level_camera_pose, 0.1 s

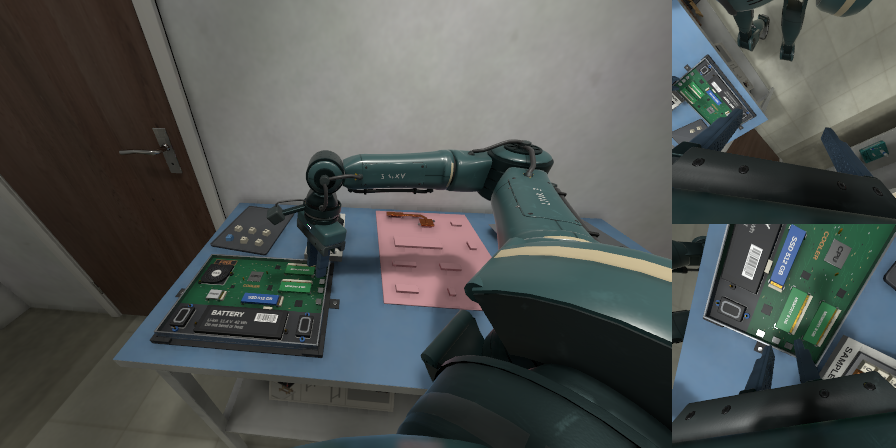R -42 370 364, -12 99 -8, -54 0 84, 29. L -305 51 31, 0 100 0, -77 0 -64, 110. Base. Head -40 36. Camera 450, 0 58 81, 100 0 0
R490592341488599492446500584029 L424513258500600500423500436110 B500500500 E500500

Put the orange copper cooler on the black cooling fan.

R505593348492599493433500574029
